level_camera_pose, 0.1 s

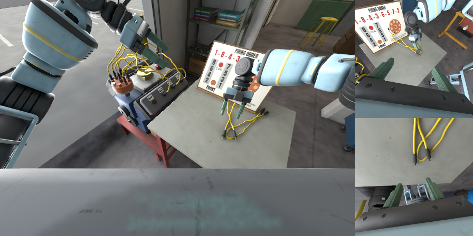R 251 433 361, -16 87 -46, 95 0 -32, 60. L -45 176 399, 77 64 1, 1 1 -100, 100. Base. Head 0 52. Camera 1418, 0 79 62, 100 0 0
R563608340484587454595500468060 L489544350577564501501501400100 B500500500 E500500

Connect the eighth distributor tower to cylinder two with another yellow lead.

R566620339475581446590499457060
